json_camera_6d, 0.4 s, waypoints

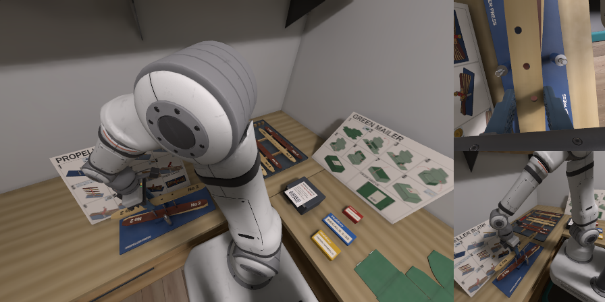R -277 184 549, 13 65 74, 37 67 -65, 33. Base. Camera 660, 0 -70 -71
{"arm": {"position": [-0.277, 0.184, 0.549], "rotation": [0.921, -0.358, 0.152, 0.366, 0.666, -0.650], "gripper": 0.033}, "base": [0.000, 0.000, 0.000]}

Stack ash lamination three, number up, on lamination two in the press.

{"arm": {"position": [-0.283, 0.203, 0.561], "rotation": [0.936, -0.329, 0.123, 0.325, 0.677, -0.661], "gripper": 0.000}, "base": [0.000, 0.000, 0.000]}
